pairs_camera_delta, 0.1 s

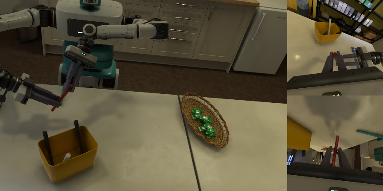R -367 26 1201, 77 39 51, -16 -65 74, 26. L -306 -30 1163, -30 94 -18, -76 -35 -54, 15. Camera 1855, 15 -76 -64

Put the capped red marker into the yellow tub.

R: position x=-1 y=+1 z=+1 rotation rx=+0.0 ry=+0.0 rz=+0.1 grip=+9 | L: position x=+1 y=+0 z=+0 rotation rx=-0.1 ry=-0.1 rz=-0.1 grip=-3
